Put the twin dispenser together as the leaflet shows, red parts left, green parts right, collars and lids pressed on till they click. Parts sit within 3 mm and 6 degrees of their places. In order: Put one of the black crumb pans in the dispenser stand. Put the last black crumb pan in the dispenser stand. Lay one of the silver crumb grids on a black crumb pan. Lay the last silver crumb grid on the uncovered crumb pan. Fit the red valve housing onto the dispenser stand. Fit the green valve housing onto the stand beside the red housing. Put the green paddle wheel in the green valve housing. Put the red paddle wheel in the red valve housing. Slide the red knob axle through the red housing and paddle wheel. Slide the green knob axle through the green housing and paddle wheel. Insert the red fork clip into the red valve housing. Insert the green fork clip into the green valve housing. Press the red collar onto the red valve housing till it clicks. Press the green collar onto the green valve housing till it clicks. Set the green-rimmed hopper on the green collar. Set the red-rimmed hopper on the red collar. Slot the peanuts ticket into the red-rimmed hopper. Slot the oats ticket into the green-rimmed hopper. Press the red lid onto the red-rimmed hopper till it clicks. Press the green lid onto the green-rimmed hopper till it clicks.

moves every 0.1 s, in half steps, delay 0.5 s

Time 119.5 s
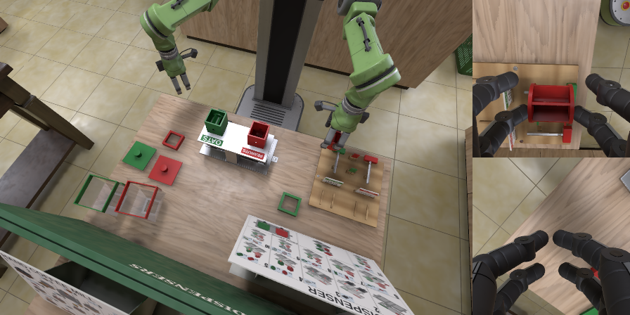C566 R444665399500600499542499409003t518490647i518510647m482515647r482485647e484607465 L572656337500600499535501594063t518540647i518461647m482471647r482529647e584597413

L424454512
L410446512
L406442511498498499500
L404442511495496497500
L402446512496496499500
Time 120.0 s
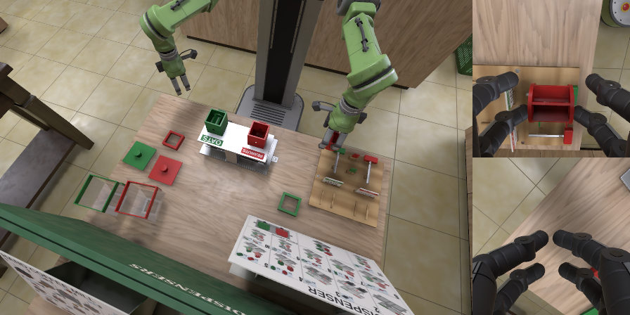C566 R443666398501600500542499409003t518490647i518510647m482515647r482485647e484607465 L569655336500600499535501594063t518540647i518461647m482471647r482529647e583597413

L398452513498496501500
L396462513
L392470514
Re499498498 L394486514503502503500e444478478
L400498514
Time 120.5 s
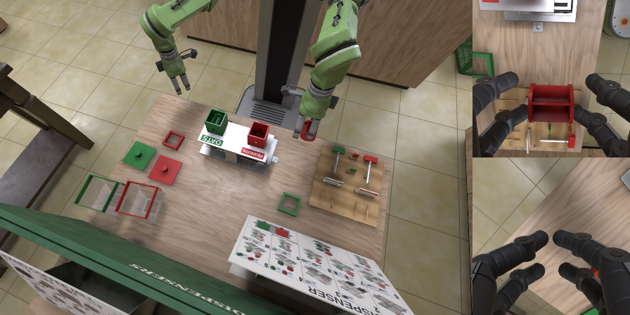C566 R443666399501600500542499409003t518490647i518510647m482515647r482485647e484607465 L546642339502600497534502594063t518540647i518461647m482471647r482529647e575590412

L426516511503502503500
L456526507501502504500
L485522504
hold
hold
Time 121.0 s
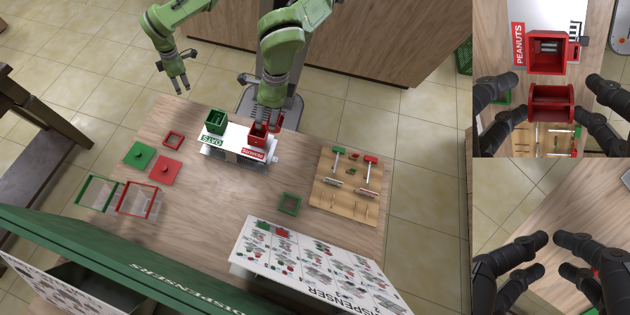C566 R443666399500600499542499409003t518490647i518510647m482515647r482485647e484607465 L516635342501600498534501594063t518540647i518461647m482471647r482529647e559581407

hold
hold
hold
L502500501
L504500501
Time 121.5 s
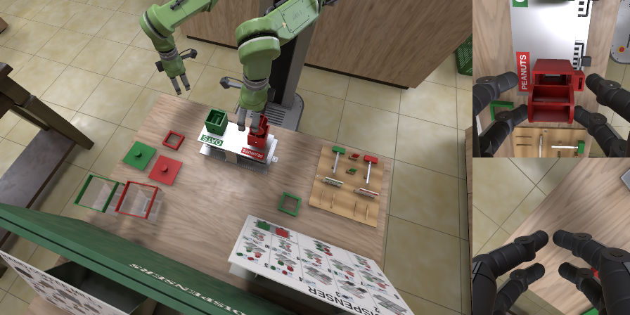C566 R443666399501600499542499409003t518490647i518510647m482515647r482485647e484607465 L510639343500600499535501594063t518540647i518461647m482471647r482529647e556582406

hold
hold
hold
L503504503
L501512504
L501516504
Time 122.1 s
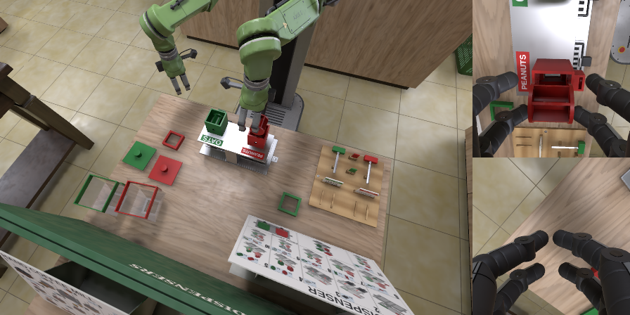C566 R443666399501600499542499409003t518490647i518510647m482515647r482485647e484607465 L510639343500600499535501594063t518540647i518461647m482471647r482529647e556582406

L503516503498502501500
L503520503
L502524501
L502526501
L502526501
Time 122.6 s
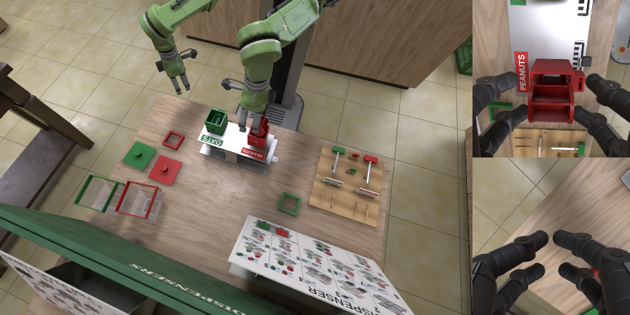C566 R443666399501600499542499409003t518490647i518510647m482515647r482485647e484607465 L510641343500600499535501594063t518540647i518461647m482471647r482529647e556582406

L502522501
L501516502
hold
hold
Lm500505499r500496500
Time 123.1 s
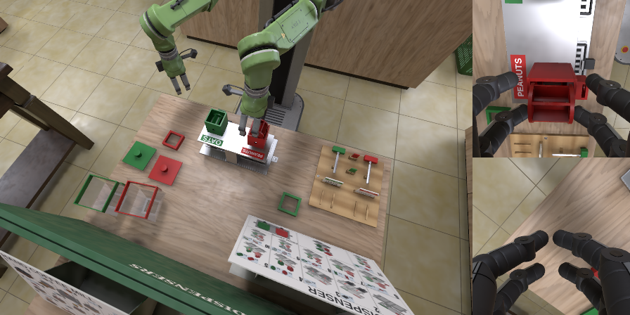C566 R443666399501600499542499409003t518490647i518510647m482515647r482485647e484607465 L510647343500600498535502594063t518540647i518461647m482471647r482529647e557585407

Lm500507498r500493500
Lm500493499r500507500
Lm500487499r500514500
Lm500485500
L502500501m500489500r500512499
Lm500498500r500502499
